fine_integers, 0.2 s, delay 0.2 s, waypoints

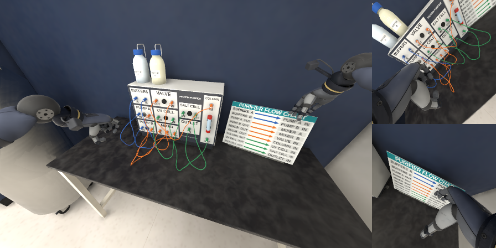R 638 -440 351, -12 33 -94, 87 -42 -26, 96, tips 15 -12 123, 21 106 124, 4 106 125, -12 104 122, -29 102 104. L 509 346 289, 10 -1 -99, -90 42 -10, 21, tips 17 -22 106, 17 -72 108, 7 -43 74, -10 -40 66, -21 -39 59. Base. Head 4 34. Camera 138 6 624, 82 6 -56, 7 -100 0
63773,-43953,35112,-23862,-14444,-964,9600,1540,-1211,12307,2122,10576,12421,400,10553,12510,-1219,10362,12248,-2876,10222,10353,50893,34616,28906,-16460,25741,-922,2083,1683,-2172,10612,1664,-7190,10753,660,-4319,7390,-986,-4017,6570,-2104,-3934,5932,0,0,0,686,5999

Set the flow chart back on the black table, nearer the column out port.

63754,-43955,35122,-23863,-14442,-963,9600,1556,-1231,12315,2141,10625,12409,392,10637,12494,-1223,10655,12172,-2769,10407,10253,50862,34599,28886,-16461,25741,-922,2117,1613,-2156,10630,1654,-7208,10736,661,-4342,7358,-999,-4069,6489,-2077,-3937,5938,3525,0,-1,659,6019
